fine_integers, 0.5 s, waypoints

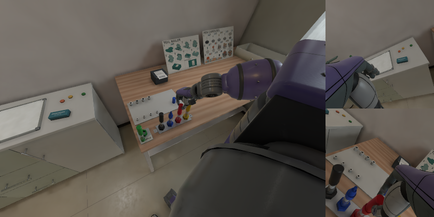R 305 -393 146, 1 0 -100, 98 -18 1, 10, tips 15 30 124, 15 63 125, 7 45 63, -10 43 56. L 447 264 445, 0 0 -100, -100 0 0, 96, tips 15 12 123, 21 -106 124, 4 -106 125, -13 -107 122. Base. Head -45 50. Camera 102 -55 579, 45 -45 -77, -71 -71 0
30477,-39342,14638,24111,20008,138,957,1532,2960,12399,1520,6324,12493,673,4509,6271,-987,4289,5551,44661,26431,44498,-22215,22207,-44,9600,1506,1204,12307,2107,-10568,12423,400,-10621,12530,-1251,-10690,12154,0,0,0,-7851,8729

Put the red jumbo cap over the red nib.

30456,-39258,13448,24110,20000,153,0,1532,4260,12099,1686,5154,12121,671,4525,6285,-982,4208,5600,44660,26448,44487,-22218,22207,-41,9600,1506,1204,12307,2107,-10568,12423,400,-10621,12530,-1251,-10690,12154,-1,1,1,-7848,8729
